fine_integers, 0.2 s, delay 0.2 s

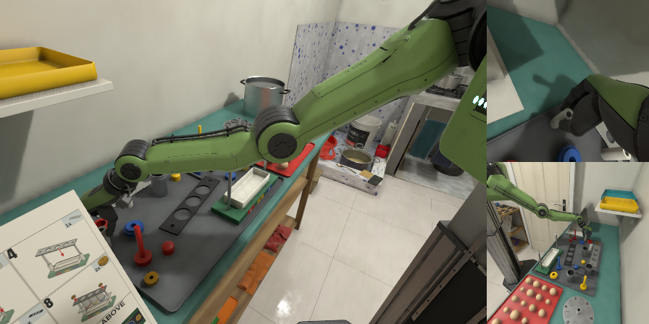R 719 -177 56, 0 0 -100, 100 -5 0, 13, tips 16 32 124, 24 60 125, 7 59 125, -10 41 61. Base. Camera 454 256 545, -10 -83 -55, -99 7 7
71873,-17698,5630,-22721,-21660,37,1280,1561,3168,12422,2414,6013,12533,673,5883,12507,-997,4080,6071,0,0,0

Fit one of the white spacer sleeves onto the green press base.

71186,-18858,8261,-23087,-21258,39,49,1757,5072,11820,2215,5013,12233,573,4983,12107,-996,4181,5663,1,0,-2
